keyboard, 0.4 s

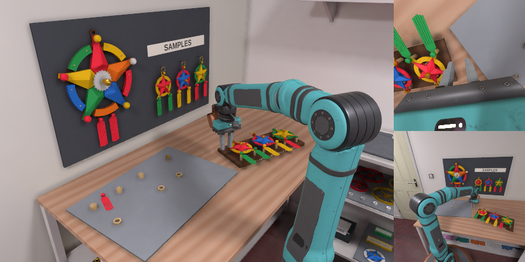R 119 611 1109, 1 100 0, -87 1 -50, 26. Camera 708, 0 44 90, 100 1 0

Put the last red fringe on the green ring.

> a87 s41
